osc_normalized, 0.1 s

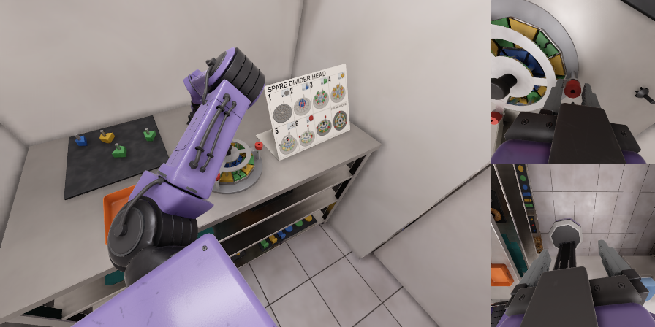R 388 -171 385, 0 0 -100, 0 -100 0, 94. L 370 660 97, 0 0 -100, -2 100 0, 39. Base. Head 52 48. Camera 99 62 628, 41 53 -74, 79 -62 0

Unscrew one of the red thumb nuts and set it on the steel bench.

[0.000, 0.000, 0.000, 0.000, 0.000, 0.000, -1.00, 0.002, -0.001, 0.001, 0.000, 0.000, -0.345, 0.18, 0.000, 0.000, 0.000, 0.000, 0.000]
